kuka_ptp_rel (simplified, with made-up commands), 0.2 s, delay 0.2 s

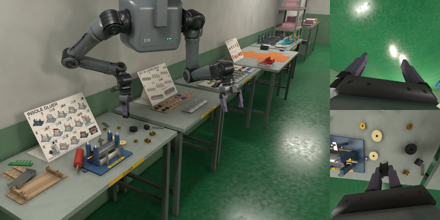R joints -46 36 -69 125 68 -56 -43, -56 -147 192, 0 0 -100, -75 66 0, 22. L joints -11 6 0 126 1 -95 -1, 417 279 328, 34 8 -94, 2 100 9, 94. Torso joints 715. Base. Camera 1536 -730 908, -81 44 -38, 46 89 2

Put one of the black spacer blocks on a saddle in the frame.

R: PTP_REL {A1 -1.19, A2 8.19, A3 8.01, A4 3.98, A5 -16.77, A6 -4.01, A7 20.13}
R: GRIP(10.1)
